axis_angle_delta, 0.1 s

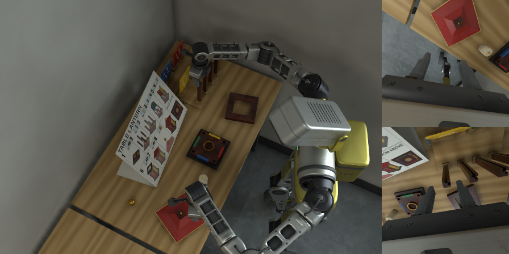R 491 -391 196, 0 0 -100, -36 -93 0, 45. L 450 220 239, 0 0 -100, 0 -100 0, 60. Base. Camera 404 699 1856, 5 -45 -89, -100 -10 -1

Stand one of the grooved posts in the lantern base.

right position: -0.1 -0.2 -1.5; rotation: -0.98 -0.17 0.10 0.2
left rotation: 0.53 -0.73 0.42 0.2
